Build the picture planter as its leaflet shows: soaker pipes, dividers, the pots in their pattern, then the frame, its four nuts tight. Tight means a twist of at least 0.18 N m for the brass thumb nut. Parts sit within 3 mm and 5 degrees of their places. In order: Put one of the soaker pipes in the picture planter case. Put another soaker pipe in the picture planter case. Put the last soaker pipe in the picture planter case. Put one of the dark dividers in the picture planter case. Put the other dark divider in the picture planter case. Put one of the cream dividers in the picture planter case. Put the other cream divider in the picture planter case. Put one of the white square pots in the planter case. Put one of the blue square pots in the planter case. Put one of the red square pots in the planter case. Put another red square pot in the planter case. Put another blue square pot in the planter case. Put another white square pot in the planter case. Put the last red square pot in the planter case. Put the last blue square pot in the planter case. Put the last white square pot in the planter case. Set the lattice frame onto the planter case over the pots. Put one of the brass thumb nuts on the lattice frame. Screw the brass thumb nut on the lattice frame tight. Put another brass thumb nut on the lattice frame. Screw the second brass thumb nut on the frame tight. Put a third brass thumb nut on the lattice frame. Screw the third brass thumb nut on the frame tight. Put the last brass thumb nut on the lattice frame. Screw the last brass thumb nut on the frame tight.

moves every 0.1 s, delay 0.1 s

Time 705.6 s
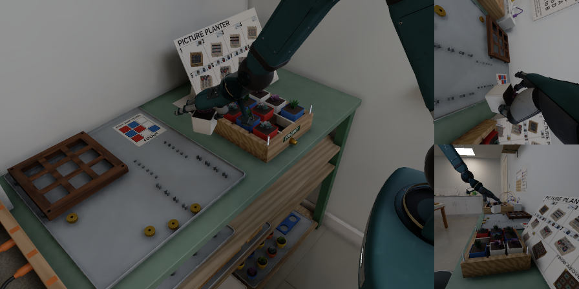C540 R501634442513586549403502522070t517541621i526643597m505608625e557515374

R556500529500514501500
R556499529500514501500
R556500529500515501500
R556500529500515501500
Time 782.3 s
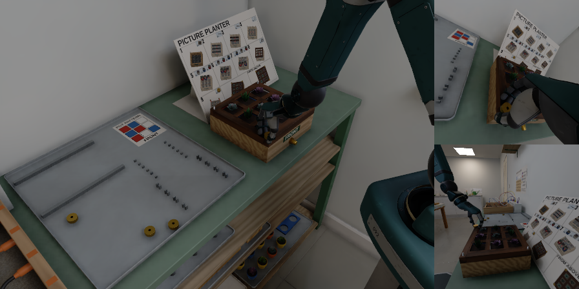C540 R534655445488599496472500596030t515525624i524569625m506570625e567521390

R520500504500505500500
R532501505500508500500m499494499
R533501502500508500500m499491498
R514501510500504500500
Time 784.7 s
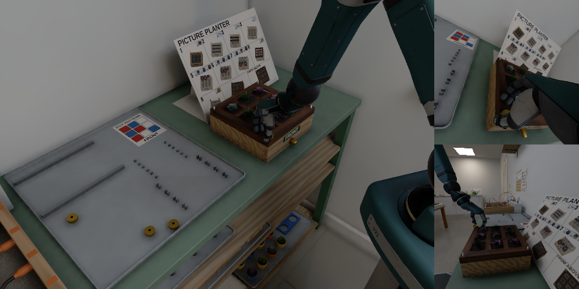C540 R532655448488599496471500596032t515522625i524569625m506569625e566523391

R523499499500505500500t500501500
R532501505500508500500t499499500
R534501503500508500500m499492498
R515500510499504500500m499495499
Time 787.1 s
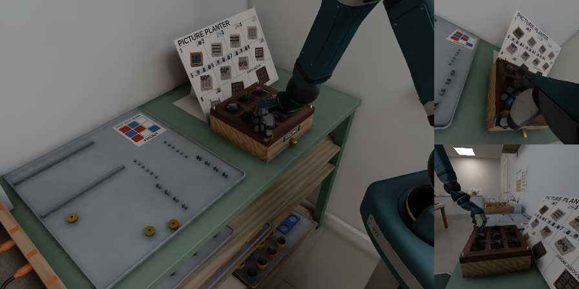C540 R532655448489599496471501596032t515522625i523569625m506569625e566523391

R523499499501505500500t499500500
R532501505499508500500
R534501502499508500500m499492498
R515500510m499494498
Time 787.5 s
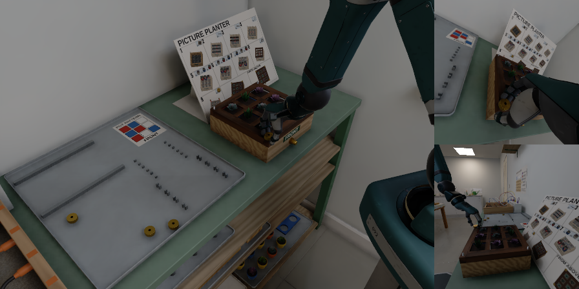C540 R541655445488599497477500597034t516525624i525577626m507571626e570520390

R492500521500500499500i499490499m500499500
R481501517500497499500
R482501503500496500500i500499500
R481499499500496500500i500501500m500501500
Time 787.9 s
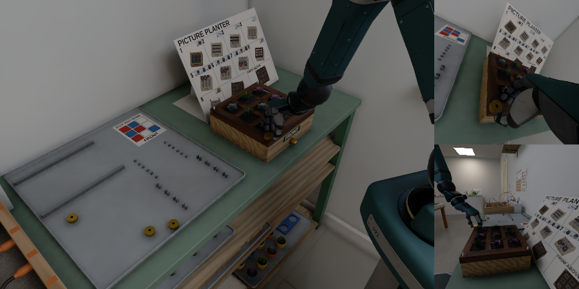C540 R539655450488599497477500597031t514523625i524568625m506568625e569522392

R478499500500496500500t504504500
R484500488501496500500t505506499i500501500
R496500474501497500500t504509499
R512499481500501500500t501503499
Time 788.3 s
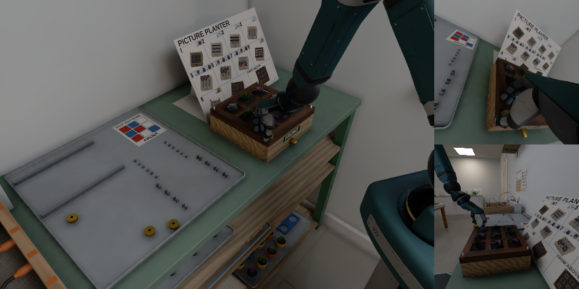C540 R532655448488599496471500596031t515523625i524569625m506569625e566523391

R523499499500505500500t499500500
R532501505499508500500
R534501503499508500500m499492498
R515500510500504500500m499494498
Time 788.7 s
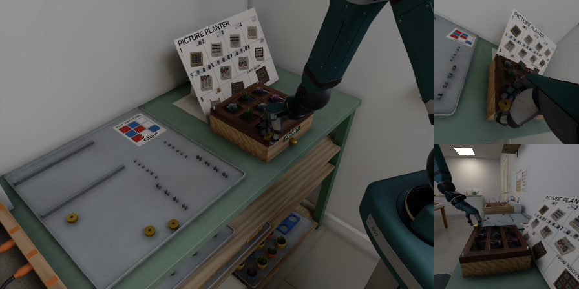C540 R539655445488599497475500597033t516525624i525574626m507573626e569521390

R492500520500500500500i498490499m500499500
R481501517500497499500t500499500
R484501504500496499500i500499500
R491499497i500501500
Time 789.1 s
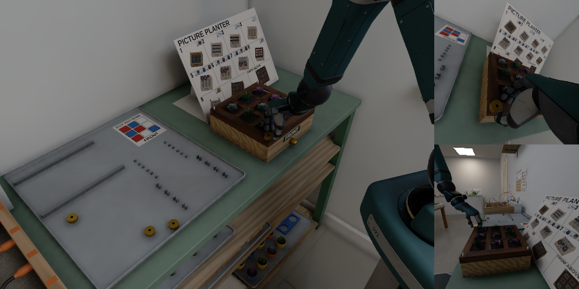C540 R538655450488599497476501597032t512522624i523568625m506569625e569522392

Rt504504500
hold
Rt504506500
R498499501t504507499
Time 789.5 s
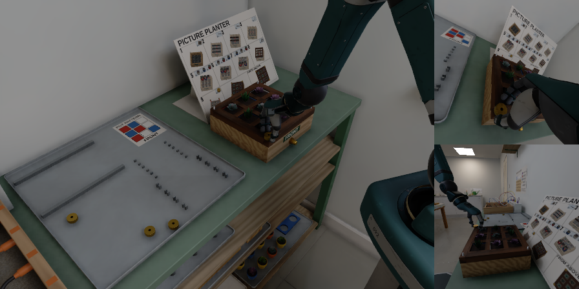C540 R537655449488599497475500597034t513520625i524569625m506569625e568522391

R489499503500498500500t504507499
R482500503500497500500t503508499
R486500488500496500500t503509499
R497500473500497500500t501509499
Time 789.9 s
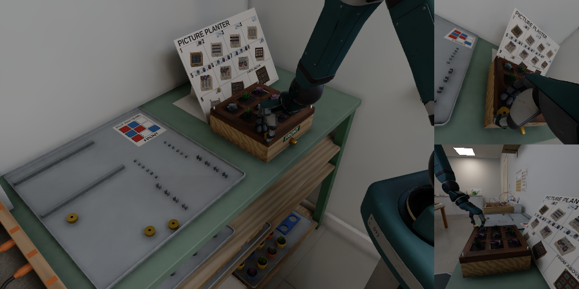C540 R533655449488599496472500596033t517521625i524569625m506569625e566523391

R512499481501501501500t499501500
R523499500500505501500t498497500
R532501505499508500500
R534501503499508500500t498497500m498492498
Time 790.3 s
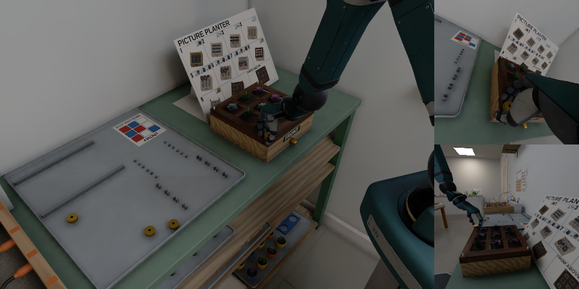C540 R536654444488599497473499596030t517528624i524569625m508576627e567521389

R515501510500504500500m499494498
R492500520500499499500i498490499m500499500
R481500517500497499500
R482500504500497500500i500499500
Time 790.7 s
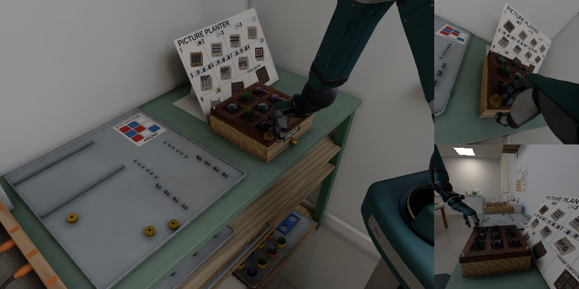C540 R541655448488599498478500598029t515525624i524570625m506568625e570522391

R481499499500496500500
R479500501500496500500t505504500i501502500
R489500497t506506500
R503500490501499500500t505509499i500501500
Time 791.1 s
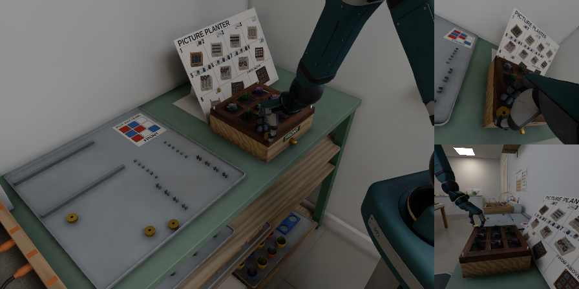C540 R533655449488599496472500596035t514519625i524569625m506569625e566523391

R508499489502497498500t503506499
R504499495503492495500t500501500
R501500499504488492500t499499500
R501501500505486491500t498498500
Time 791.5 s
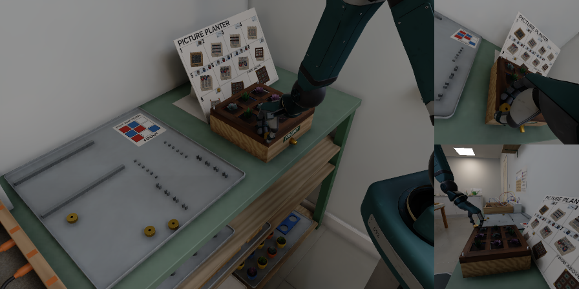C540 R535655446492600498467499594028t517526624i524570625m506569625e567522390

R502500499506485490500
R501500499506485490500t499499500
R501500499506485490500
R501501499505485490500
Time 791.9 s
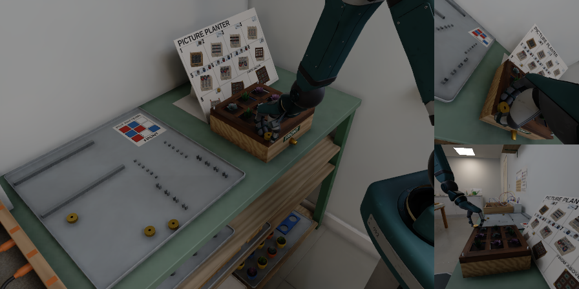C540 R536655446505600506448498585030t515524624i524570625m506569625e567522390

R501500499505487491500
R501500499504490493500
R501500499502494496500
hold
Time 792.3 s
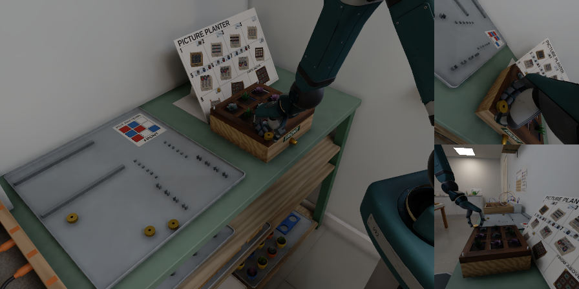C540 R537655446516598515432499574030t515524624i524570625m506569625e566521389

hold
Rt500504500i500495500m500495500
hold
Ri500495500m500495500
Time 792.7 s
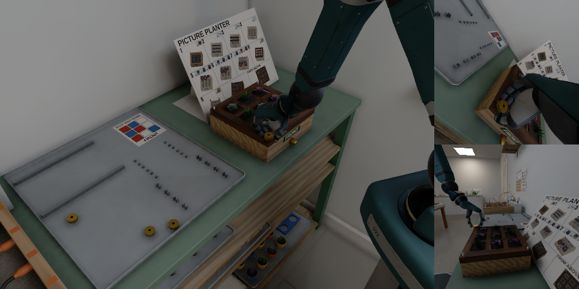C540 R537655446517597516431500572029t515525624i524569625m506568625e566521389

Rt500504501i500500499m500500499
Ri500501500m500501500
Rt500504500
Rt500505498i500497499m500497499
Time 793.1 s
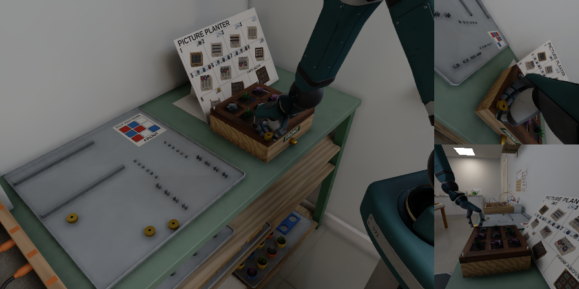C540 R537655446517597516431500572023t515530625i524567626m507567626e566521389

Rt501516494i499491497m499490496
Rt503527489i498485495m499485493
Rt503530487i498484495m499484493
hold
hold
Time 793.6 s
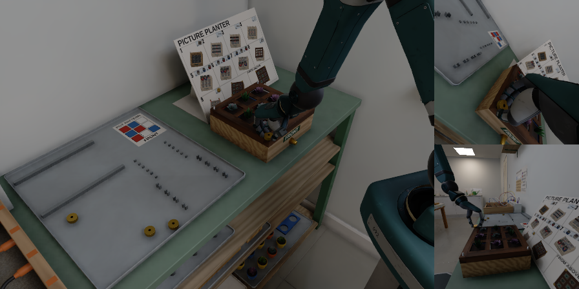C540 R537655446517597516431500572017t515532624i525564625m506564624e566522389

Ri497486496
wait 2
R500500501499504502500
R500500502497507504500
R501499503495511506500
R501499504494513507500
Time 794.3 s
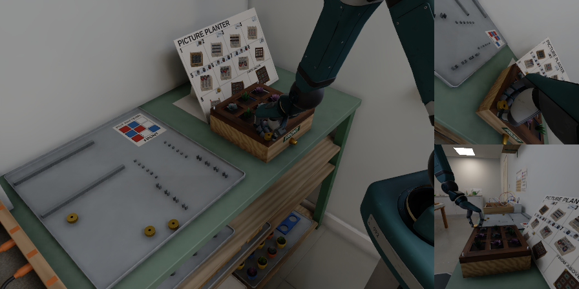C540 R537655446515598513435500576017t514532624i524564625m506564625e566522390

R502499504495514508500
R502499503495515509500
R503499503495515509500t508530487m500486494
R503499503495515509500
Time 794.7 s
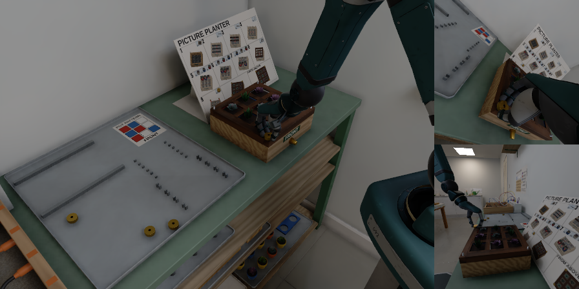C540 R537655446505600503450500587017t512532624i524563625m506564624e567522390

R503500503496515509500
R503500503497515510500
R503500502497515510500
R503500502498515510500
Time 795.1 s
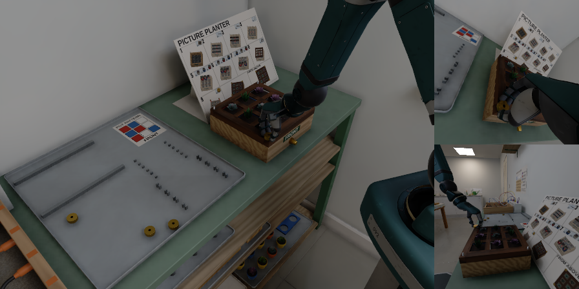C540 R537655446492600498469500595017t512532624i524563625m507564624e568522391

R504500502498514510500t511530487i497487495
R504500502498514510500
R503500501499513509500
R503500501499510508500
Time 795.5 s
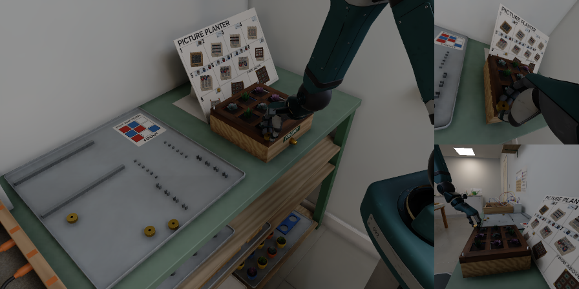C540 R537655447478597497488500599017t511532624i524563625m507564624e568522391

R502500501500506505500t513530487
hold
hold
Rt511524491i498489496m499489496
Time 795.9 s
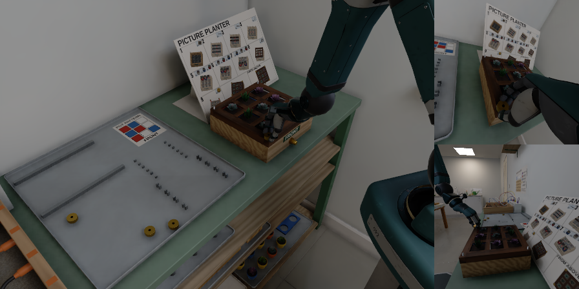C540 R537655447471596499497500600017t511532624i524564625m507564624e569522392

R501500502t504508498i499496499m499496499
Rt500499500i500501500m500501500
Rt500497500i500503500m500503500
Rt500496500i500505500m501505500
hold
Ri500502500m500501500
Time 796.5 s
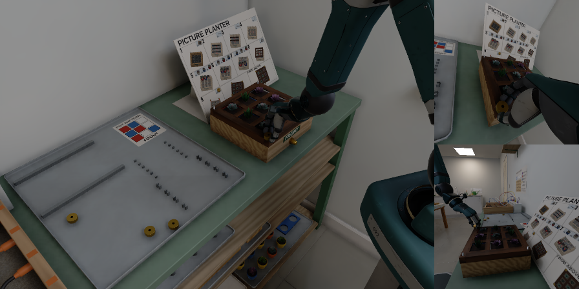C540 R538655447470596500497500600024t510527624i524566625m507567624e569523392

hold
Rt502498500
Rt504498500m499500500
Ri500501500
Rm499501501
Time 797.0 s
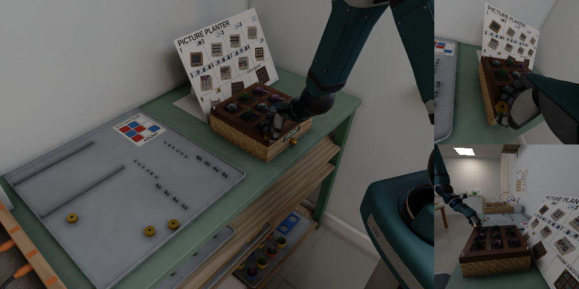C540 R538655447470596500497500600029t513524624i524568625m507568624e569523392

Rt502500501m500501501
R500500500500499499500
R499500500501492494500
R498500500502484488500
R496500499504477483500
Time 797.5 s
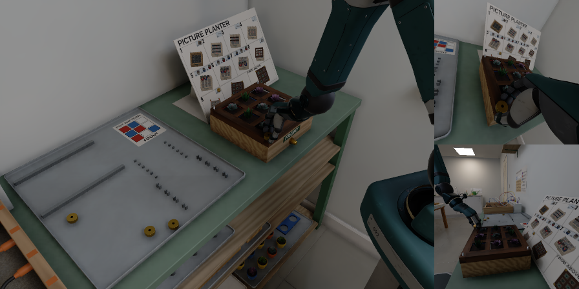C540 R538655447474597499493499600030t515524625i524569625m507569625e569522392

R496500499505472480500
R496500498507470480500
R496500498509471481500
R497500498509474484500
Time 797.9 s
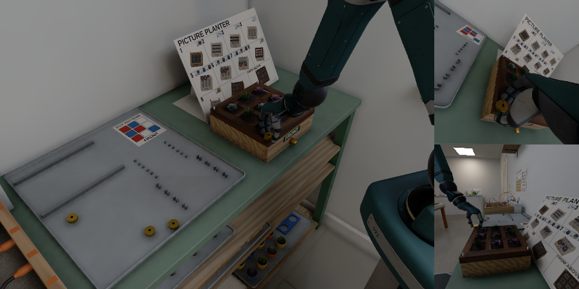C540 R537655447504600503452499588030t515524625i524569625m507569625e567522390

R498500498508479487500
R498500498505488493500
hold
hold
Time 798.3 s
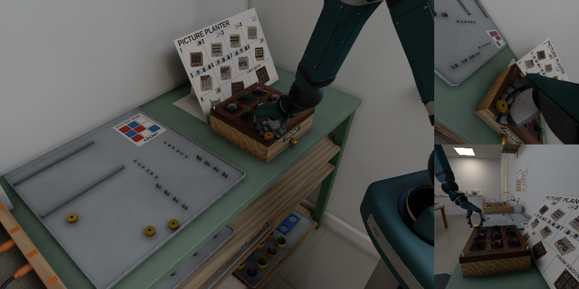C540 R537655447516597515432500573030t515524625i524569625m507569625e566522389

R500501500500500500500
hold
Rt500506500i500496501m500495500
hold
Rt500506500i500496500m500495500
Rt500501500i500493500m500495500
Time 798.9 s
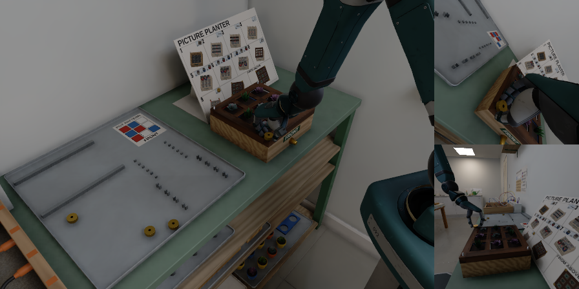C540 R537655447516597516431499573024t515527625i524568626m507566625e566522389

Ri500493499m500499499
Ri500494499m500500499
Rt501510497i500496498m500496498
Rt502522493i499491497m499490497
Rt503532487i498486495m499485494
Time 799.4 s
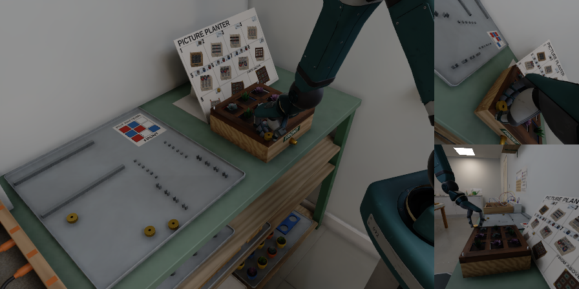C540 R537655447516597516431499573022t515528625i524564626m507565625e566522389

Rt504534486i497483494m499484493
Rm499484493
Rt504532487
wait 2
R502501500498503502500
R502501501496507504500
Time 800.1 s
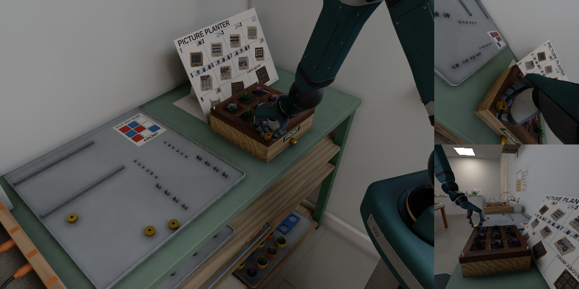C540 R537655447516597516431500573018t515530624i524563625m506563625e566522389

R503501501494511506500
R503500502494513507500
R503500502494514508500
R503500502494514508500
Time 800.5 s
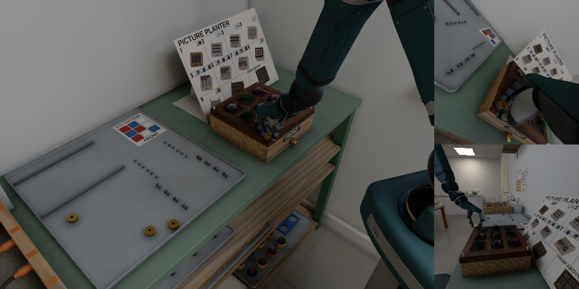C540 R537655447511599507442500581017t514531624i524563625m505563625e567522390

R503501502495514508500
R503500501496515509500
R503500501496515509500
R504501501496515509500
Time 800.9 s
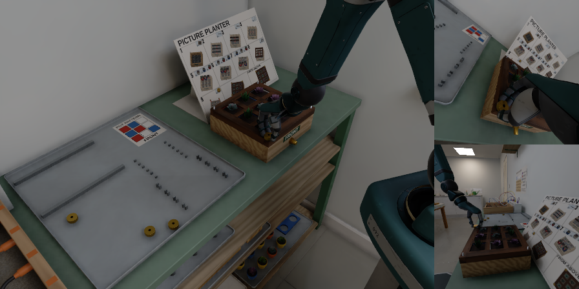C540 R537655447499600499459500591016t511531624i524563625m505563625e567522390

R504500501497515510500t510531487m500484493
R504500501498515510500
R504501501498514510500
R505501500498514510500t514531487
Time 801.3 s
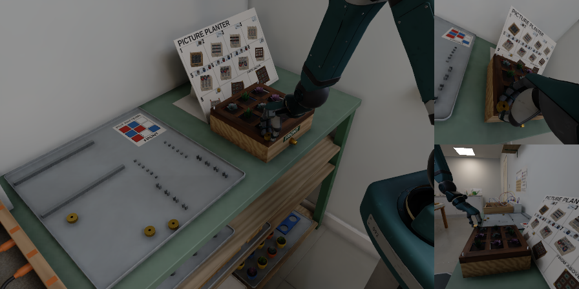C540 R537655447485599497478500598016t509532623i525562625m506563625e568522391

R505501500499513509500
R504501500499510508500
R502501500499506505500t516531487i497483493
hold
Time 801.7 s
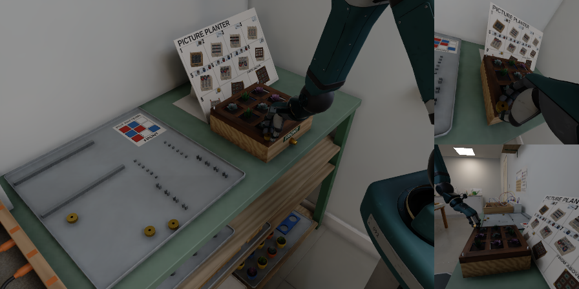C540 R538655447473596498495500600016t509532623i524563625m507563625e569522392

hold
R500500500500500500500
Rt516531487i495481493
hold
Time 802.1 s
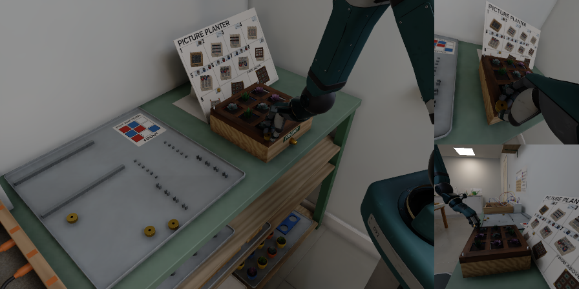C540 R538655447472596498496501600015t511533624i525564626m506561624e569522392

hold
Rt513526490i496483494m499489496
Rt506511497i499493498m500495498
Rt500499500i501500500m500501500
Rt500497500i501503500m501503500
Rt501496500i500505500m500504500
Rt503493500i499506499m500507500
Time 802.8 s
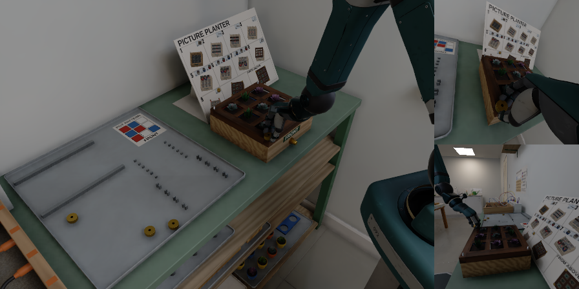C540 R538655447471596499496500600019t510530624i525565626m506563624e569522392

Rt504493501i499503500m500508501
Rt504496501m501508501
Rm501506501
Ri500499500m501505501
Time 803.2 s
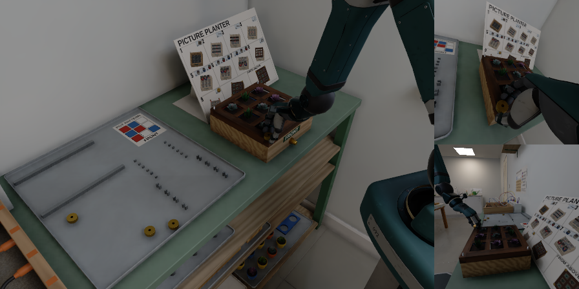C540 R538655447471596499497500600032t514523625i524570626m506570625e569522392

Rt501501500
hold
hold
R499501500501493495500m500501501
R498501500503484488500
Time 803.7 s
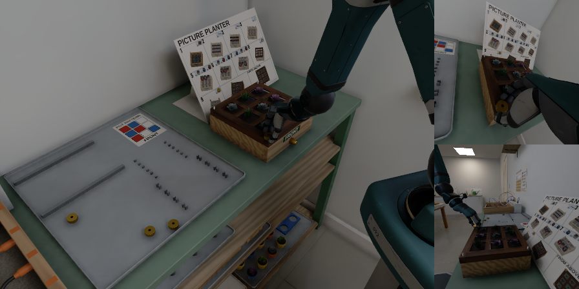C540 R538655447474596498493500600032t515524625i524569626m507573625e569522392

R496501500504477483500m499500502
R495501500505473481500
R495501499507470480500m500500501
R496501498509470481500
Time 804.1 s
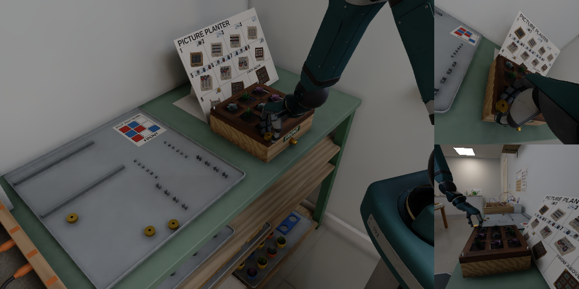C540 R538655447501600502457499590031t515524625i524569626m506571626e568522391

R496501498509474484500
R497501497508479488500m500498500
R498502497505488493500m500498499
R499502498m500498499
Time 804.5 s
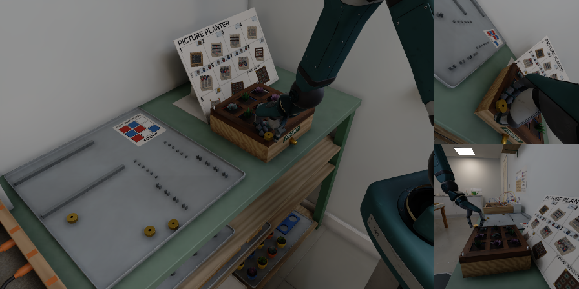C540 R537655447516598515433499574031t515524625i524569626m507571626e566522390

hold
hold
Rt500506500i500495500m500495500
hold
Rt500506500i500494500m500495500
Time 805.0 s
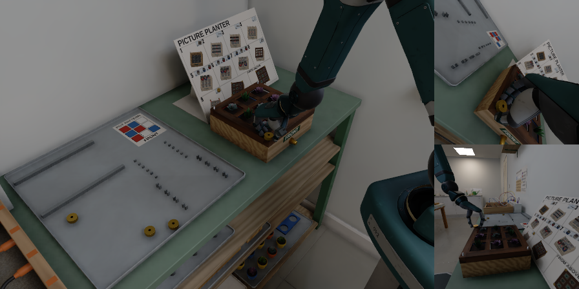C540 R537655447516597516432499573026t515527625i524568626m507567625e566522390

Rt500500499i500494500m500495500
Ri500494500m500495500
Rm500500499
Rt501515497i499494498m500495498
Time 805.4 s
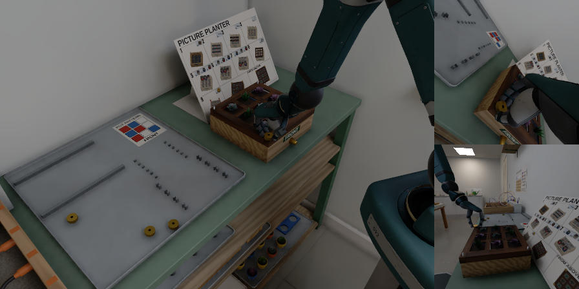C540 R537655447516597516432499573022t515526624i524564626m507563626e566522389

R502503498499500499500t503527492i499489496m499490495
Rt504535486i498484493m499485493
Rt505533487
Ri497483494m499485493
hold
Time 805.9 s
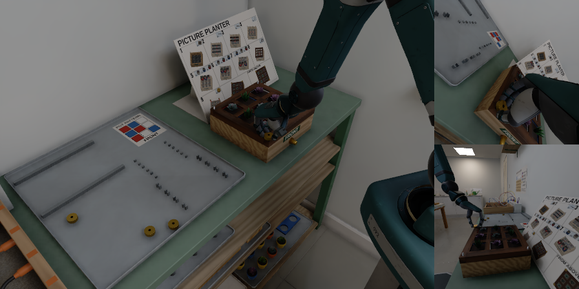C540 R537655447516597516431499573018t514530624i524563625m506563625e566522390

hold
R502502500498504502500
R502502500496508504500
R503502501494511506500
R503502501493514507500
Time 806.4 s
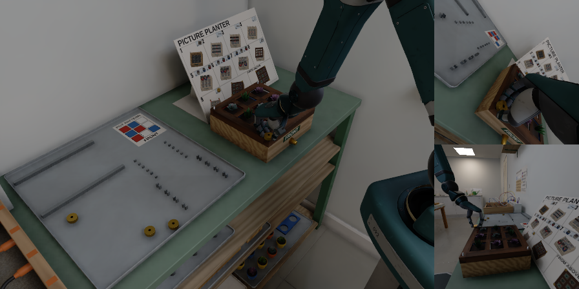C540 R537655447514598512436499577018t512530624i524563625m506563625e566522390

R503502501493515508500
R503502501494515509500
R503502501495515509500t510531487
R503502501495515509500
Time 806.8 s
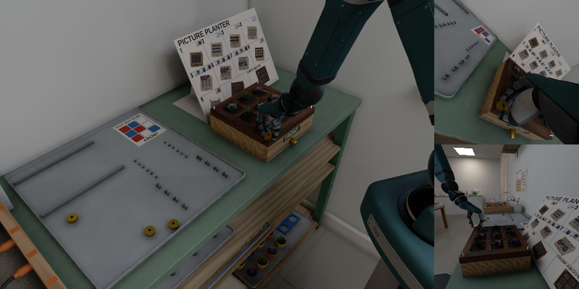C540 R537655447504600502452500588016t510531624i525563625m506562624e567522390

R503502501496515509500
R504502501496515510500
R504502501497516510500t511531487i496483493
R504502500497516510500
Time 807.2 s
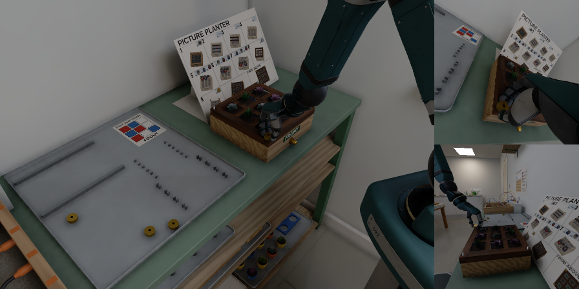C540 R537655447491600497471500596016t510532624i525562625m506563624e568522391

R504502500498515511500
R504502500498515511500t514530487
R504502500498513510500
R504502500499511508500
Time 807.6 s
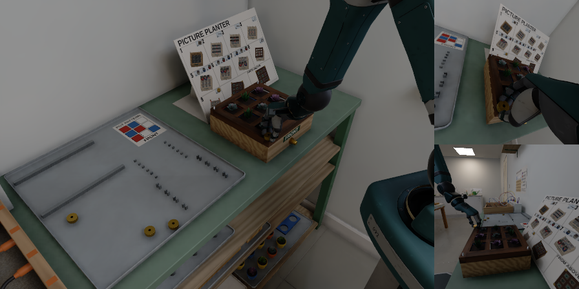C540 R537655447478597497488500599016t509532623i525562625m506563625e568522391

R504502500499507505500t516530487
hold
hold
Rt516531487i497481493
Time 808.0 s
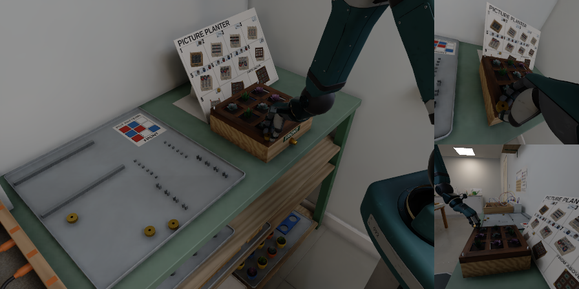C540 R538655447471596499496500600016t510532623i524563625m506563624e569523392

hold
Ri496480492m500489496
R499500500500500500500
hold
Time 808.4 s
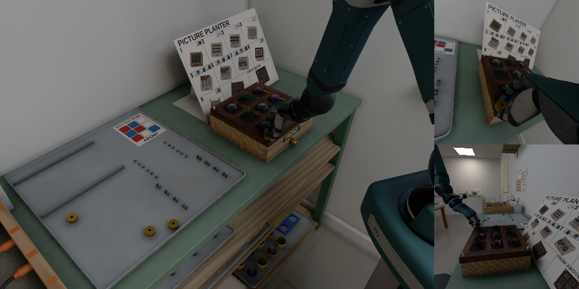C540 R538655447471596499497500600015t512532624i524564626m506560624e569523392

hold
Rt515530487
Rt513526490i498482493m500491496
Rt506511497i499492498m500496499
Rt500499500i500501500m500501500
Rt500497500i499503500m500503500
Rt501496500i499505500m500505500
